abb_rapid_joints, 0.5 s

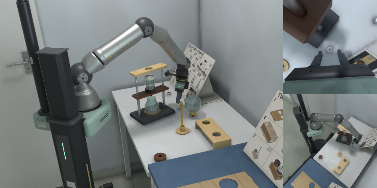R joints 45 59 12 85 -5 44 -132, 507 -322 67, -2 16 -99, 99 13 0, 50. Torso joints 550. Base. Camera -1237 -926 954, 82 40 -41, 40 -91 -9
MoveAbsJ [44.9,58.6,11.7,84.5,-4.9,44.3,-132.1], vmax, fine, tool0;
g_MoveTo 50.3;
Set_torso [549.6];
Set_base [0.0,0.0,0.0];

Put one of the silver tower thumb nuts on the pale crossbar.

MoveAbsJ [44.7,61.1,11.6,84.0,-5.4,42.0,-132.0], vmax, fine, tool0;
Set_base [0.0,-0.1,0.0];
